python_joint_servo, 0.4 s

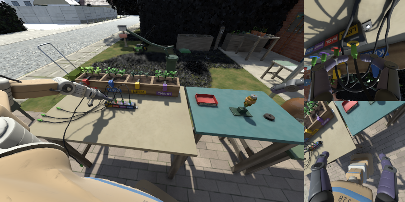R joints 146 37 -88 112 -84 34 -84, 359 -178 1218, 37 24 -90, -13 -94 -31, 126, tips 0 -74 146, 0 74 147. L joints 89 87 -114 88 -22 -1 -4, 450 597 867, 67 0 -75, 6 100 6, 27, tips 0 22 130, 0 -22 131. Torso joints 485. Base. Head 29 42. Camera 95 42 1361, 65 35 -67, 48 -88 0
right.servo_j([2.545, 0.639, -1.537, 1.961, -1.465, 0.600, -1.461])
right.gripper.move(0.126)
right.move_thumb(0.000, -0.074, 0.146)
right.move_index(0.000, 0.074, 0.147)
left.servo_j([1.546, 1.520, -1.981, 1.540, -0.379, -0.013, -0.062])
left.gripper.move(0.027)
left.move_thumb(0.000, 0.022, 0.130)
left.move_index(0.000, -0.022, 0.131)
torso.move(0.485)
base.move(0.000, 0.000, 0.000)
head.move(0.498, 0.733)

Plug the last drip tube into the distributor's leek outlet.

right.servo_j([2.544, 0.639, -1.537, 1.962, -1.464, 0.599, -1.460])
left.servo_j([1.543, 1.553, -1.977, 1.580, -0.380, -0.027, -0.071])
left.gripper.move(0.026)
left.move_thumb(0.000, 0.022, 0.131)
left.move_index(0.000, -0.021, 0.131)
